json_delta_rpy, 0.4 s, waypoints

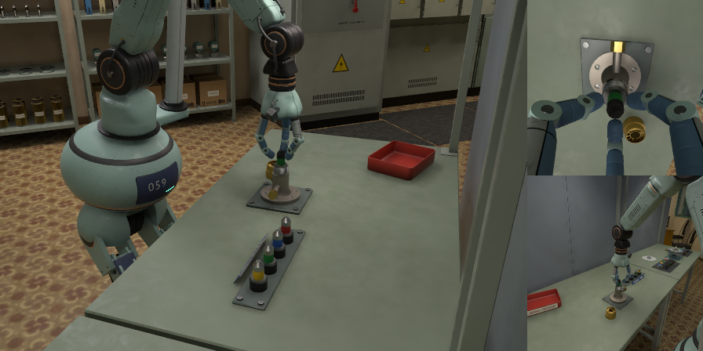R 406 73 125, 0 0 -100, -99 12 0, 29, tips 0 -23 146, 20 11 146, -20 11 146. Base. Camera 1040 -801 546, -56 72 -41, 79 62 0

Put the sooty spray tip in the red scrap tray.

{"arm": {"position": {"x": -0.1, "y": 0.2, "z": -5.1}, "rotation": {"roll": -0.1, "pitch": -0.2, "yaw": -0.1}, "grip": 0.15, "thumb": {"thumb_x": 0.0, "thumb_y": 6.2, "thumb_z": -0.3}, "index": {"index_x": -4.1, "index_y": -2.3, "index_z": 0.3}, "middle": {"middle_x": 4.0, "middle_y": -2.3, "middle_z": 0.3}}, "base": {"forward": 0.3, "left": -1.2, "turn_left": 0.0}}
